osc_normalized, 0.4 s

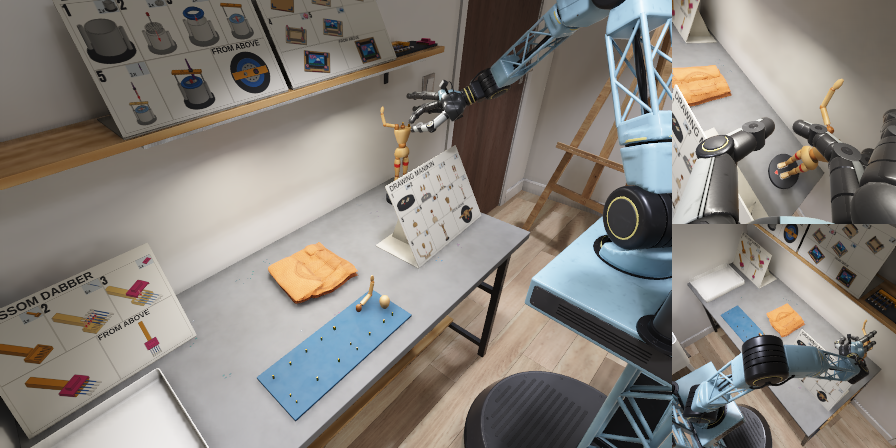R 811 -114 383, 63 61 -48, 76 -59 26, 24, tips 0 -25 176, 30 124 157, 0 22 178, -30 121 161. Base. Camera -63 919 880, 66 -49 -57, -63 -78 -6

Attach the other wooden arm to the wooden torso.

[-0.251, 0.513, -0.014, 0.098, 0.092, -0.344, 0.69, 0.000, 0.000, 0.000, 0.000, 0.000, 0.000, 0.000, 0.000, 0.000, 0.000, 0.017, -0.010, 0.000, 0.000, 0.000]
